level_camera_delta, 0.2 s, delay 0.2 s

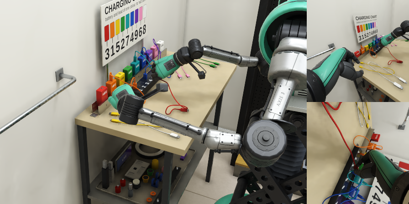R 40 674 1383, -36 64 68, -76 21 -61, 0, tips 12 38 125, 16 59 126, 7 45 64, -10 42 57, -22 42 52. L -42 582 990, 20 78 59, 53 42 -74, 14, tips 15 -26 125, 15 -67 126, 7 -44 74, -10 -40 66, -21 -39 60. Base. Camera 744, 2 50 87, 100 -4 0

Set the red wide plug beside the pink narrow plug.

R495483502484532496500t503512496i501491497r500500500l501499500 L500500500i500500500m500500500l499500500 B500500500
